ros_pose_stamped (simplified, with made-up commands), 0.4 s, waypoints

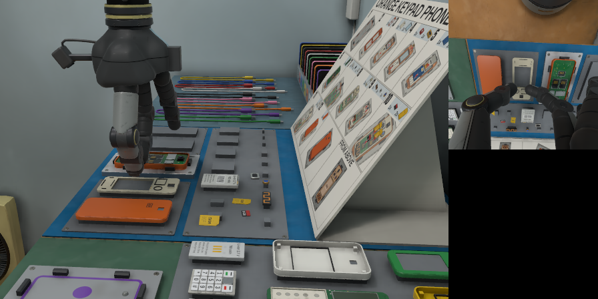R 702 -181 56, 0 0 -100, 0 100 0, 14, tips 0 -24 174, 30 123 158, 0 13 174, -30 122 159. Camera 866 -776 293, -7 93 -35, 100 7 0
pose: {position: {x: 0.7015, y: -0.1810, z: 0.0557}, orientation: {x: -0.002, y: 1.000, z: -0.002, w: 0.002}}
gripper: {position: 0.0144}
thumb: {thumb_x: 0.0000, thumb_y: -0.0242, thumb_z: 0.1738}
index: {index_x: 0.0303, index_y: 0.1230, index_z: 0.1585}
middle: {middle_x: 0.0000, middle_y: 0.0135, middle_z: 0.1743}
ring: {ring_x: -0.0303, ring_y: 0.1216, ring_z: 0.1594}

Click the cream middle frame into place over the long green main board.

pose: {position: {x: 0.7016, y: -0.1810, z: 0.0495}, orientation: {x: -0.002, y: 1.000, z: -0.002, w: 0.002}}
gripper: {position: 0.0322}
thumb: {thumb_x: 0.0000, thumb_y: -0.0297, thumb_z: 0.1764}
index: {index_x: 0.0303, index_y: 0.1250, index_z: 0.1575}
middle: {middle_x: 0.0000, middle_y: 0.0268, middle_z: 0.1784}
ring: {ring_x: -0.0303, ring_y: 0.1246, ring_z: 0.1567}
